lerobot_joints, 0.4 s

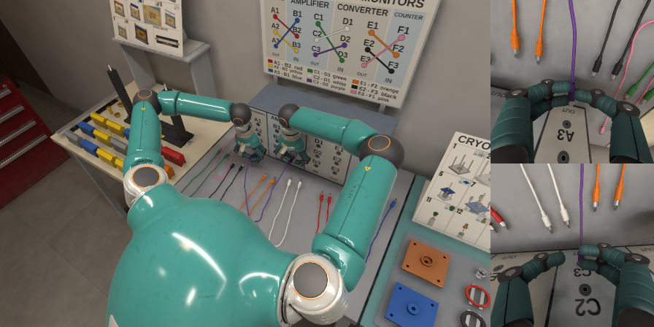R joints 128 33 -92 86 97 -75 -11, 529 47 74, 13 1 -99, 0 100 1, 18, tips 0 -18 129, 12 17 130, -12 17 130. L joints 107 75 -79 118 86 -78 -7, 487 199 52, 13 -1 -99, -24 97 -4, 4, tips 0 11 130, 12 -9 131, -12 -11 131. Torso joints 375. Base. Camera -114 -277 868, 51 44 -74, 56 -82 -10
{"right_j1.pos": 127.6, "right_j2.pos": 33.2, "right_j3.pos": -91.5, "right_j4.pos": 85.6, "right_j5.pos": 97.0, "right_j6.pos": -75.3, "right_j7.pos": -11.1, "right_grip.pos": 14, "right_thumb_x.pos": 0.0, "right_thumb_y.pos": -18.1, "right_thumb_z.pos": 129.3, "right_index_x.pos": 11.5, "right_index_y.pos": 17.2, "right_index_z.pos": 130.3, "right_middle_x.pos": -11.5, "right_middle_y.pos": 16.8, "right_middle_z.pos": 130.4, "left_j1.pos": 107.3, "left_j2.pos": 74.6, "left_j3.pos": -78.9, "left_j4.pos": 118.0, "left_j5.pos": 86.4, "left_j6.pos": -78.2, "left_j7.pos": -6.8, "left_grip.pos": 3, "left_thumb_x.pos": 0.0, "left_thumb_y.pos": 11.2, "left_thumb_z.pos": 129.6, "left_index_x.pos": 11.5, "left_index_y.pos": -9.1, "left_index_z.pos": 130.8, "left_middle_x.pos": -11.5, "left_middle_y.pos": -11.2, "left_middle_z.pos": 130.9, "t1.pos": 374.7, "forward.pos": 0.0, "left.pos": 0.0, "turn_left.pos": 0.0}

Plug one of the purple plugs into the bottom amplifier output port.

{"right_j1.pos": 127.7, "right_j2.pos": 38.7, "right_j3.pos": -91.2, "right_j4.pos": 92.9, "right_j5.pos": 96.7, "right_j6.pos": -75.6, "right_j7.pos": -9.2, "right_grip.pos": 15, "right_thumb_x.pos": 0.0, "right_thumb_y.pos": -18.3, "right_thumb_z.pos": 129.4, "right_index_x.pos": 11.5, "right_index_y.pos": 16.5, "right_index_z.pos": 130.3, "right_middle_x.pos": -11.5, "right_middle_y.pos": 16.4, "right_middle_z.pos": 130.4, "left_j1.pos": 105.3, "left_j2.pos": 67.9, "left_j3.pos": -81.8, "left_j4.pos": 112.7, "left_j5.pos": 82.2, "left_j6.pos": -75.2, "left_j7.pos": -5.9, "left_grip.pos": 0, "left_thumb_x.pos": 0.0, "left_thumb_y.pos": -2.6, "left_thumb_z.pos": 118.9, "left_index_x.pos": 11.5, "left_index_y.pos": 0.8, "left_index_z.pos": 123.9, "left_middle_x.pos": -11.5, "left_middle_y.pos": 0.3, "left_middle_z.pos": 124.1, "t1.pos": 375.4, "forward.pos": 0.0, "left.pos": -0.1, "turn_left.pos": 0.0}
